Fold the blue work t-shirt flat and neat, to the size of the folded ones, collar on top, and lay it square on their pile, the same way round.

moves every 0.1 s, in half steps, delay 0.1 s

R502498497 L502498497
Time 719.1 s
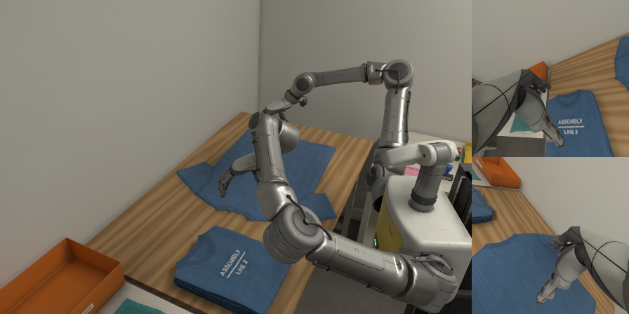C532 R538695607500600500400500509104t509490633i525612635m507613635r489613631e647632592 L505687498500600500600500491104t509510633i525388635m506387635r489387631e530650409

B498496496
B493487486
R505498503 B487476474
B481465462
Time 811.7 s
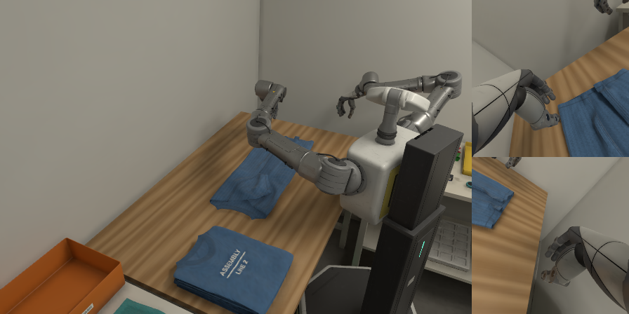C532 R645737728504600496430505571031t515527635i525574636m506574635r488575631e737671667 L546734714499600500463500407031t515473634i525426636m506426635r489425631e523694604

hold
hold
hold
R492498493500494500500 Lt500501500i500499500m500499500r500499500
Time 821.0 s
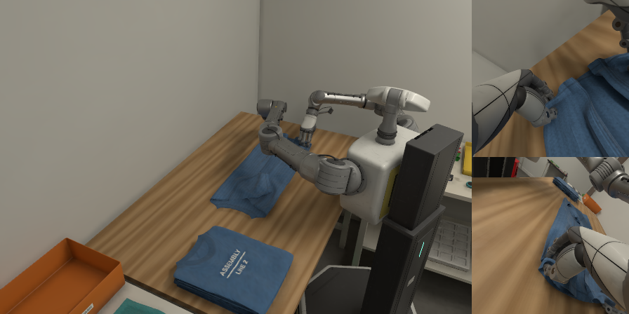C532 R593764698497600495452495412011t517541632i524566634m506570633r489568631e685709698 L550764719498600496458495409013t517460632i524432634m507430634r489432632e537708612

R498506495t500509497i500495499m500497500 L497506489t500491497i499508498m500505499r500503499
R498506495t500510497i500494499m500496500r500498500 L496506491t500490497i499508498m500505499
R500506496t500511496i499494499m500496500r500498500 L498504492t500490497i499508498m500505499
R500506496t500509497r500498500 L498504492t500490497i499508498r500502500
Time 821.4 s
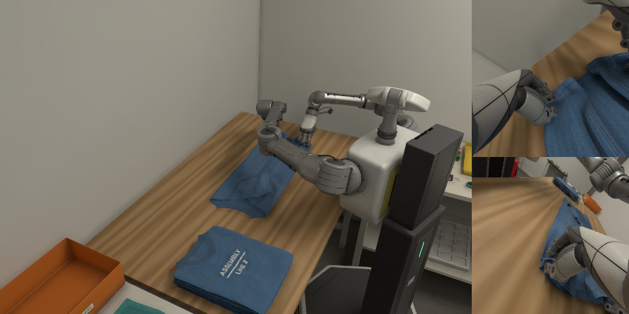C532 R592764697497600496452495412003t518545631i524563633m506567633r489566631e685709698 L549764719498600495458495409006t518456631i524435634m507434634r489435631e535709611

R500506496t500509497i499494498m500497500 L498506492t500490496i499509497m499504498r500502500
R498506495t500510496m500496500r500498500 L496506491t500490496i499510497m499504499r500503500
R498506495t500510496i500493498 L496506491t500490496
R499506493t500511496 L496506491t500490496m500504499
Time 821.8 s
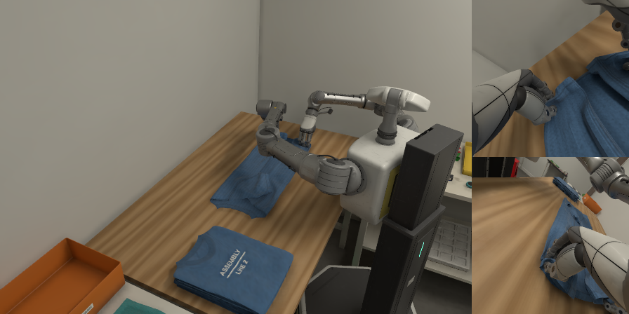C532 R592764697497600496452495412001t518546631i524562634m506564633r489563631e685709698 L549764718498600496458495409004t518455631i524435634m506435634r489437631e534709610

Rt500511496m500497500r500499500 L496506491t500489497
R498508495t500512496 L496506491t500489496i499511497m500504499
R499506493t500512496i499493498m500497500r500499500 L496506491t500489496m500505499r500501500
R499506493t501512495 L496508491t500488495m500506498r500502500
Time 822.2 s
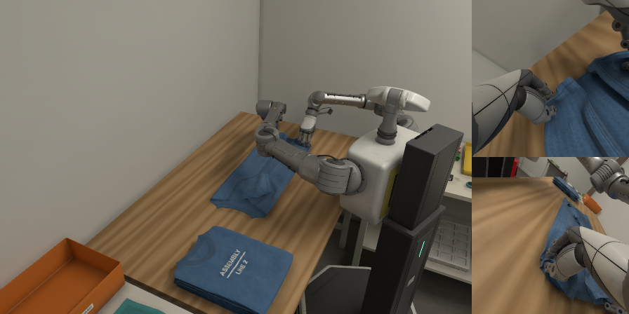C532 R592764696497600496452495412000t518545632i524561634m506563633r489561631e685709698 L549763717498600496458495409004t518455631i525435635m506435635r489438631e533709610

Rt501513495m500497500r500499500 L497508489t500488495i498512496
R498506495t501513495i499492498r500499500 L497508489t500488495r500502500
Rt501514494i499492497 L496508491t500488495
Rt501514494m500497499r500499500 Lt500488495
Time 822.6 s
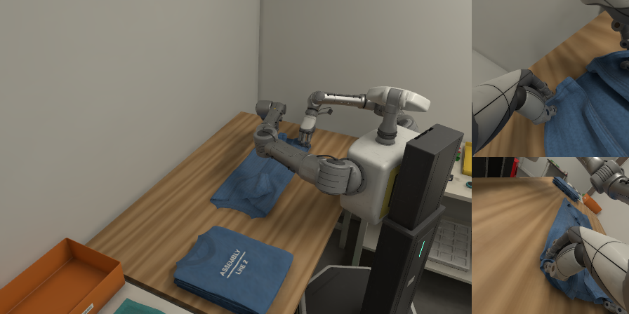C532 R592763696497600496452495412000t518545632i524561634m506562633r489560631e685709698 L549763716498600496458495409003t518455631i525436635m506436635r489440632e531709609

Rt501515494i499492497 Lt500488495
Rt501515494 Lt500488495
R500508496t501514494 L497506494t500488495
Rt501515495 Lt500488495
Rt501515495 Lt501487495
Rt501515494 Lt501487495
Rt501515494m500496500r500499500 Lt501487495
Rt501515494i498491497 Lt501487495
Rt501515494m500496499 Lt501487495
R500506496t501515494 Lt501487495
R500502496t501516494m500496499r500499500 L497500496t501487495
R498496495t501516493 L497494494t501487495
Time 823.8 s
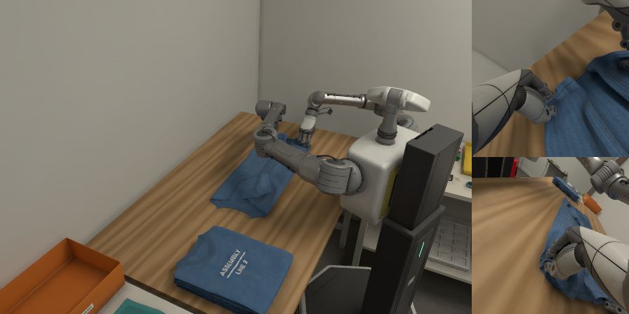C532 R592763695497600496452495412000t518545633i524560635m506561634r489559631e685709698 L548763716498600496458495409003t518455632i524436635m506436635r489440632e531709609

R499488493501498498500t501516493i499490496 L498486492501498498500t501487495m500506498
R499480490504498497500t501516493 L496478491t501487495i499512496
R497474489t501516493 L496472491503500499500t501487495r500501500
R497472489503502499500t501515494 L497472489503500499500t501487495
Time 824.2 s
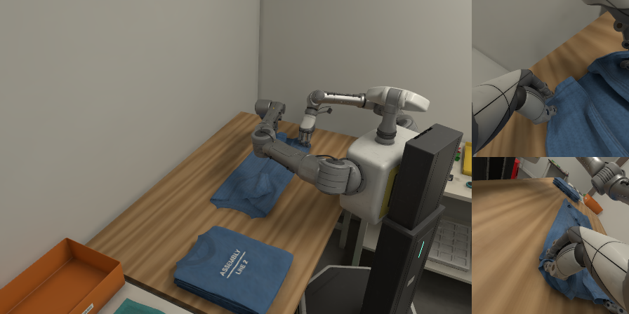C532 R591761695499600497453496412000t518546632i525561635m507561634r489558631e684708698 L547761715499600495459495409003t518455632i525436635m507436635r489440632e529709607

R497472489504500497500t501515494 L495472488503500499500t501486495i498512496r500501500
R494470485504500497500t501515494m500496498 L494472485504500497500t501486495
R492470482504500497500t501515494r500499500 L492470482504500497500t501486495
R491470479504500497500t501515494 L488470480504500497500t501486494i498513495m500507497r500501500
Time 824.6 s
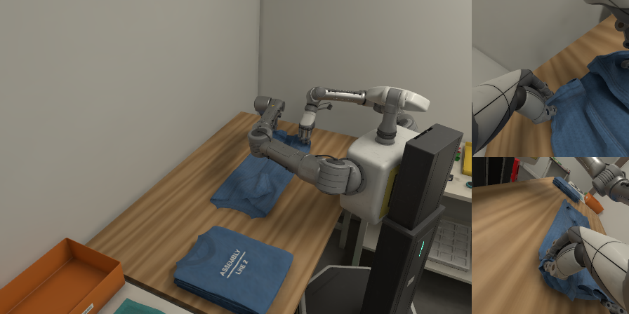C532 R590755693500600499453499412000t518546632i525561635m507561634r489558631e684705698 L547755714500600498459498409003t518455632i525436636m507436635r489441632e525707605

R489470475504500497500t501515493 L489470478504500497500t501486494
R490472474505500498500t501515493 L489472475503500499500t501486494
R489474471505500498500t501515493 L488474473503500499500t501486494
R489474471504500497500t501515494 L488474473504500497500t501486494
